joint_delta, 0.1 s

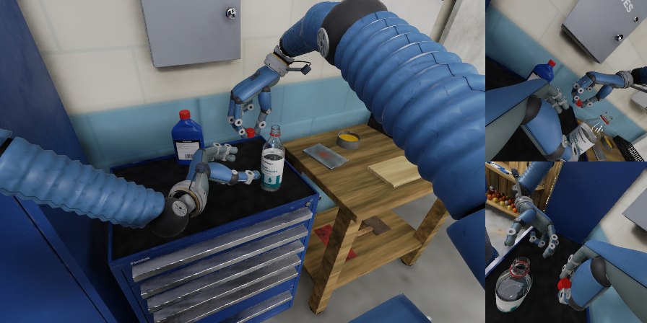R joints 111 11 -19 38 -130 84 72, 830 -380 1136, -2 0 -100, 17 98 0, 23, tips 27 51 198, 42 102 200, 10 96 198, -18 69 90. L joints 103 1 48 102 -11 53 33, 677 -278 1111, 17 -94 -30, -98 -18 0, 104, tips 26 -10 198, 42 -139 200, 11 -140 200, -18 -64 106. Torso joints 383. Camera 106 -38 1563, 75 -32 -58, -39 -92 0

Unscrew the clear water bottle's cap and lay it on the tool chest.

R458500504516520456455485t503516496i498488496m500496498r500499500 L499502500500495498502499t500500500i500500500m500500499r500500500
